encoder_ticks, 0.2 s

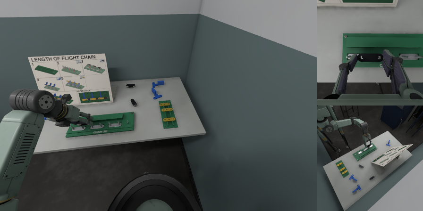R joints -101 76 67 114 99 94 -11, 609 338 75, 39 2 -92, 5 -100 0, 67. Torso joints 617. Base. Camera 237 -7 529, 70 -6 -71, -8 -100 0
897,2910,2806,3350,3170,3120,1926,67,617,0,0,2048

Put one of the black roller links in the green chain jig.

893,2902,2816,3353,3179,3114,1928,58,617,0,0,2048
